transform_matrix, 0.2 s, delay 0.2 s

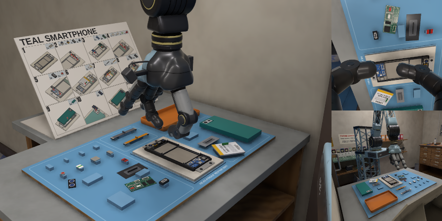R 472 -231 985, 2 -1 -100, 85 -53 2, 29, tips 0 -27 158, 30 123 158, 0 25 161, -30 123 159. Camera 226 430 1308, 32 -87 -37, -94 -35 0
matrix: 0.534 0.845 0.020 0.472 0.845 -0.534 -0.008 -0.231 0.004 0.021 -1.000 0.985; gripper: 0.029; thumb: 0.000 -0.027 0.158; index: 0.030 0.123 0.158; middle: 0.000 0.025 0.161; ring: -0.030 0.123 0.159

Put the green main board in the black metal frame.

matrix: 0.668 0.744 0.017 0.514 0.744 -0.668 -0.012 -0.184 0.003 0.021 -1.000 0.899; thumb: 0.000 -0.028 0.158; index: 0.030 0.125 0.157; ring: -0.030 0.125 0.156
